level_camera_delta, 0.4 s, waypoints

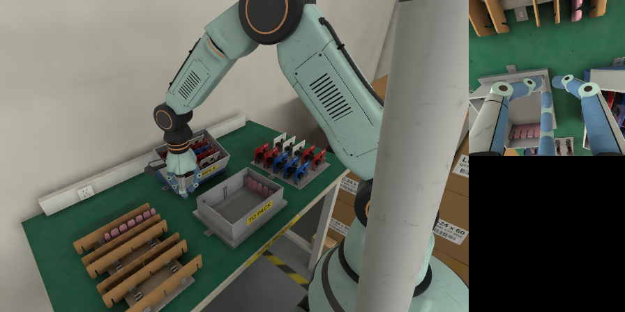R -156 512 599, 0 100 0, -11 0 99, 19, tips 0 -17 146, 15 9 147, -15 9 147. Base. Camera 627, -1 54 84, 100 1 0

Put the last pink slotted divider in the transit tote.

R387500452501450500499t500500501i500500500m500500500 B500500500
